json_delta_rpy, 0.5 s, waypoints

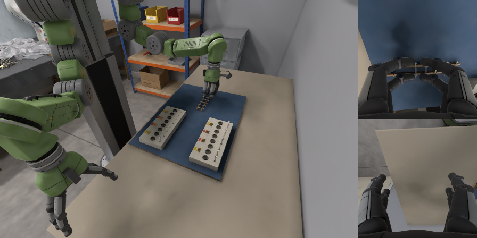R 404 -501 91, 18 0 -98, 0 100 0, 126, tips 18 -74 147, 18 74 147, -18 74 147, -18 -74 147. L 518 168 36, 1 -8 -100, -2 -100 8, 8, tips 18 12 130, 18 -12 130, -18 -12 131, -18 12 130. Base. Camera 708 -557 516, -35 67 -66, 90 44 -3

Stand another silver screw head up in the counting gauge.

{"right": {"position": {"x": -0.7, "y": -0.1, "z": 0.2}}, "left": {"position": {"x": -0.2, "y": 2.3, "z": -3.0}, "rotation": {"roll": 0.5, "pitch": 0.7, "yaw": 0.3}, "thumb": {"thumb_x": 0.0, "thumb_y": -0.7, "thumb_z": -0.1}, "index": {"index_x": 0.0, "index_y": 0.5, "index_z": -0.1}, "middle": {"middle_x": 0.0, "middle_y": 0.4, "middle_z": 0.0}, "ring": {"ring_x": 0.0, "ring_y": -0.3, "ring_z": 0.2}}, "base": {"forward": -0.1, "left": 0.2, "turn_left": 0.0}}
